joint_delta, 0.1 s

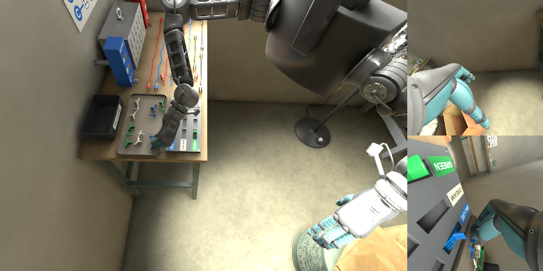R joints 87 41 -109 105 19 -48 36, 631 -128 17, 57 -35 -75, 60 79 8, 0, tips 14 39 124, 16 52 126, 6 44 71, -10 40 63. L joints -11 70 33 133 69 -87 30, 424 394 187, 0 0 -100, -100 0 0, 96, tips 15 12 123, 21 -106 124, 4 -106 125, -13 -107 122. Torso joints 260. Camera 731 234 700, -35 -36 -87, -78 62 5

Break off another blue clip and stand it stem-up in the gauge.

R508501500496530509487500t502504499i501495499m500500498r500501498
